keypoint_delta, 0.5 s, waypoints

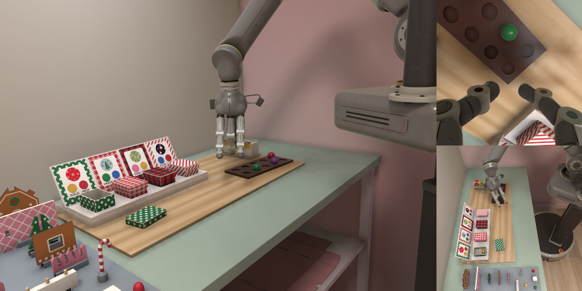R 32 269 1089, 0 100 5, -10 5 -99, 25, tips 0 -26 176, 30 125 157, 0 23 178, -30 121 160. Base. Camera 371, -1 24 97, 100 5 0

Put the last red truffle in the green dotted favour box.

R628517618526497500497501519t500501500i500500500m500500500r500501499
